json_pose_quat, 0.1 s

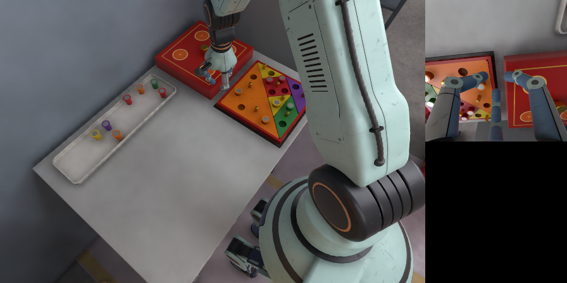R 415 -228 871, 0 -1 -100, 81 -59 0, 34, tips 0 -25 146, 21 12 147, -21 12 147. Base. Camera 84 231 1514, 30 -37 -88, -79 -61 -1
{"arm": {"position": [0.415, -0.228, 0.871], "rotation": [0.002, 0.892, 0.453, -0.002], "gripper": 0.034, "thumb": [0.000, -0.025, 0.146], "index": [0.021, 0.012, 0.147], "middle": [-0.021, 0.012, 0.147]}, "base": [0.000, 0.000, 0.000]}

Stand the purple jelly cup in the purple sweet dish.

{"arm": {"position": [0.446, -0.185, 0.871], "rotation": [0.001, 0.892, 0.453, 0.001], "thumb": [0.000, -0.025, 0.147], "index": [0.021, 0.013, 0.147], "middle": [-0.022, 0.013, 0.147]}}
